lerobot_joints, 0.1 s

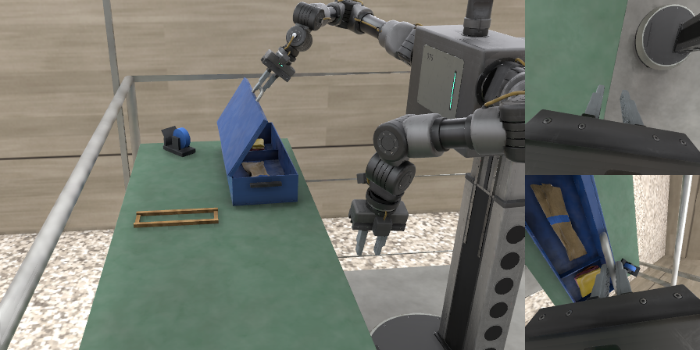R joints 124 73 -115 122 -67 -18 49, 534 -458 313, 62 -5 -78, 78 -3 62, 12. L joints 107 60 -120 121 -60 3 52, 436 345 162, 5 -21 -98, -99 10 -7, 30. Torso joints 780. Base. Camera 842 1272 786, -16 -90 -41, -98 18 0
{"right_j1.pos": 124.0, "right_j2.pos": 72.5, "right_j3.pos": -114.9, "right_j4.pos": 122.3, "right_j5.pos": -67.5, "right_j6.pos": -18.1, "right_j7.pos": 48.8, "right_grip.pos": 11, "left_j1.pos": 106.8, "left_j2.pos": 60.3, "left_j3.pos": -120.3, "left_j4.pos": 120.9, "left_j5.pos": -60.5, "left_j6.pos": 3.1, "left_j7.pos": 52.4, "left_grip.pos": 27, "t1.pos": 780.5, "forward.pos": 0.0, "left.pos": 0.0, "turn_left.pos": 0.0}

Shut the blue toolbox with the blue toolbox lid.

{"right_j1.pos": 122.8, "right_j2.pos": 75.8, "right_j3.pos": -115.0, "right_j4.pos": 127.1, "right_j5.pos": -67.1, "right_j6.pos": -21.5, "right_j7.pos": 49.0, "right_grip.pos": 8, "left_j1.pos": 106.8, "left_j2.pos": 60.3, "left_j3.pos": -120.3, "left_j4.pos": 120.8, "left_j5.pos": -60.5, "left_j6.pos": 3.1, "left_j7.pos": 52.4, "left_grip.pos": 27, "t1.pos": 780.4, "forward.pos": -0.1, "left.pos": 0.0, "turn_left.pos": 0.0}
